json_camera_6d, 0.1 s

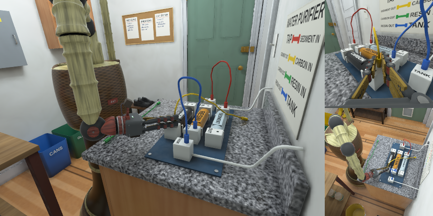R 37 44 632, 94 -8 33, 34 30 -89, 14. Base. Camera 357, -6 -93 -36
{"arm": {"position": [0.037, 0.044, 0.632], "rotation": [0.028, -0.950, -0.311, 0.338, 0.302, -0.892], "gripper": 0.014}, "base": [0.000, 0.000, 0.000]}

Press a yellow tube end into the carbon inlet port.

{"arm": {"position": [0.037, 0.044, 0.631], "rotation": [0.034, -0.952, -0.306, 0.338, 0.299, -0.893], "gripper": 0.024}, "base": [0.000, 0.000, 0.000]}
